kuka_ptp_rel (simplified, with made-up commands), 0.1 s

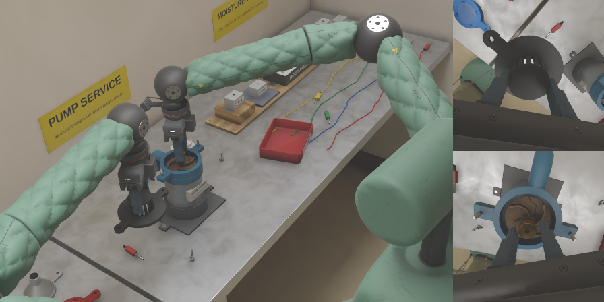R joints 113 23 -110 88 -69 80 17, 836 -6 197, -1 0 -100, 68 -73 -1, 33. L joints 113 50 -99 115 106 -92 111, 682 200 256, 0 0 -100, 73 -69 0, 55. Torso joints 511. Camera -331 654 1199, 66 -45 -60, -60 -79 -6

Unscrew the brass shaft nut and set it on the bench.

R: PTP_REL {A1 0.02, A2 0.06, A3 0.00, A4 0.05, A5 0.00, A6 -0.02, A7 -0.01}
L: PTP_REL {A1 0.02, A2 -0.05, A3 0.00, A4 0.01, A5 0.01, A6 -0.01, A7 0.06}
L: GRIP(45.4)
